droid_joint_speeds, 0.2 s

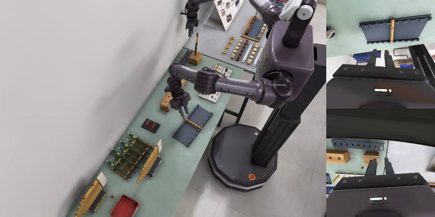R joints 104 47 -127 66 -70 19 112, 563 -422 970, -1 1 -100, -6 -100 -1, 22. L joints 103 13 -135 78 -76 33 113, 460 191 938, -37 24 -90, -54 -84 0, 22. Torso joints 799. Base. Camera 331 986 2220, 17 -52 -84, -96 -27 -3

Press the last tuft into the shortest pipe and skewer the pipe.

[-0.64, -0.06, 0.25, -0.32, 0.33, -0.17, -0.07, 0.80, -0.54, -0.16, 0.22, -0.31, 0.16, -0.08, 0.80, 0.80, 0.006, 0.000, 0.000, 0.00]
